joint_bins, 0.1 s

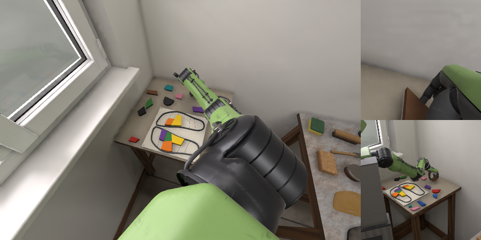R joints 24 41 56 -76 78, 467 -620 32, 1 -2 -100, -6 -100 2, 31, tips 15 15 124, 15 79 126, 6 43 71, -10 40 63. Torso joints 747. Base. Head -49 56. Camera 98 -54 691, 37 -43 -82, -75 -66 0

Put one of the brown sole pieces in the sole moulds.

119 129 147 117 129 73 128 128 128 128 128 128 128 128 128 128 128 128 128 128 128 128 128 128
